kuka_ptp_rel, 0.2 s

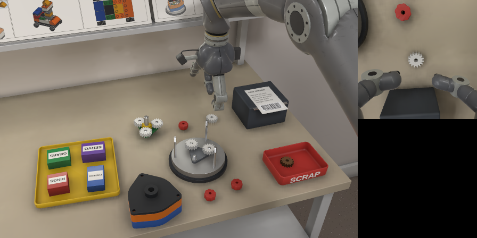R joints -15 52 -7 62 -16 78 -13, 752 140 873, 0 0 -100, 100 0 0, 42, tips 0 -35 158, 30 124 158, 0 31 159, -30 122 160. Torso joints 682. Base. Camera -134 397 1514, 78 -14 -61, -18 -98 0

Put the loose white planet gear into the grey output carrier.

PTP_REL {A1 -0.26, A2 0.66, A3 -0.57, A4 0.71, A5 1.14, A6 -1.57, A7 3.58}
GRIP(43.3)
SET_ring({ring_x 0.0, ring_y 1.0, ring_z -0.1})
